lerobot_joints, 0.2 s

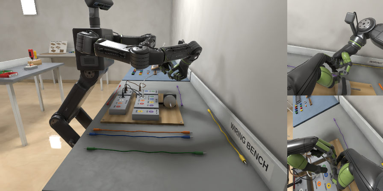R joints 78 25 -70 58 106 -101 2, 484 -127 161, -78 0 -63, 45 69 -56, 2, tips 18 34 107, 19 56 108, 7 45 63, -10 42 56, -22 42 51. L joints 89 13 -98 114 28 -79 148, 478 -113 195, 29 -64 -71, -93 -38 -4, 23, tips 15 -28 124, 24 -66 125, 7 -65 125, -10 -40 66, -21 -39 59. Torso joints 417. Base. Camera 401 -1152 407, -6 94 -33, 100 7 0
{"right_j1.pos": 77.9, "right_j2.pos": 25.4, "right_j3.pos": -69.9, "right_j4.pos": 58.1, "right_j5.pos": 105.8, "right_j6.pos": -101.1, "right_j7.pos": 2.3, "right_grip.pos": 2, "right_thumb_x.pos": 18.0, "right_thumb_y.pos": 34.0, "right_thumb_z.pos": 106.5, "right_index_x.pos": 18.5, "right_index_y.pos": 56.2, "right_index_z.pos": 107.7, "right_middle_x.pos": 6.6, "right_middle_y.pos": 45.2, "right_middle_z.pos": 62.9, "right_ring_x.pos": -10.4, "right_ring_y.pos": 42.2, "right_ring_z.pos": 55.9, "right_little_x.pos": -21.8, "right_little_y.pos": 41.5, "right_little_z.pos": 51.2, "left_j1.pos": 89.4, "left_j2.pos": 13.0, "left_j3.pos": -98.1, "left_j4.pos": 113.9, "left_j5.pos": 28.1, "left_j6.pos": -79.0, "left_j7.pos": 148.1, "left_grip.pos": 23, "left_thumb_x.pos": 14.9, "left_thumb_y.pos": -27.9, "left_thumb_z.pos": 124.2, "left_index_x.pos": 23.8, "left_index_y.pos": -65.5, "left_index_z.pos": 125.3, "left_middle_x.pos": 6.5, "left_middle_y.pos": -65.4, "left_middle_z.pos": 124.9, "left_ring_x.pos": -9.8, "left_ring_y.pos": -39.9, "left_ring_z.pos": 66.1, "left_little_x.pos": -21.5, "left_little_y.pos": -39.3, "left_little_z.pos": 59.3, "t1.pos": 417.4, "forward.pos": 0.0, "left.pos": 0.0, "turn_left.pos": 0.0}

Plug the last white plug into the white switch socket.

{"right_j1.pos": 78.1, "right_j2.pos": 25.8, "right_j3.pos": -69.7, "right_j4.pos": 58.1, "right_j5.pos": 107.0, "right_j6.pos": -103.0, "right_j7.pos": 4.5, "right_grip.pos": 0, "right_thumb_x.pos": 18.6, "right_thumb_y.pos": 43.9, "right_thumb_z.pos": 101.0, "right_index_x.pos": 20.0, "right_index_y.pos": 46.7, "right_index_z.pos": 102.4, "right_middle_x.pos": 6.6, "right_middle_y.pos": 44.5, "right_middle_z.pos": 62.7, "right_ring_x.pos": -10.6, "right_ring_y.pos": 42.4, "right_ring_z.pos": 55.6, "right_little_x.pos": -21.1, "right_little_y.pos": 40.7, "right_little_z.pos": 51.4, "left_j1.pos": 89.0, "left_j2.pos": 13.4, "left_j3.pos": -98.4, "left_j4.pos": 114.3, "left_j5.pos": 27.4, "left_j6.pos": -78.9, "left_j7.pos": 148.3, "left_grip.pos": 24, "left_thumb_x.pos": 14.9, "left_thumb_y.pos": -28.0, "left_thumb_z.pos": 124.2, "left_index_x.pos": 23.8, "left_index_y.pos": -65.9, "left_index_z.pos": 125.3, "left_middle_x.pos": 6.5, "left_middle_y.pos": -65.8, "left_middle_z.pos": 125.2, "left_ring_x.pos": -9.8, "left_ring_y.pos": -40.1, "left_ring_z.pos": 66.6, "left_little_x.pos": -20.8, "left_little_y.pos": -39.3, "left_little_z.pos": 59.2, "t1.pos": 417.4, "forward.pos": 0.0, "left.pos": 0.0, "turn_left.pos": 0.0}
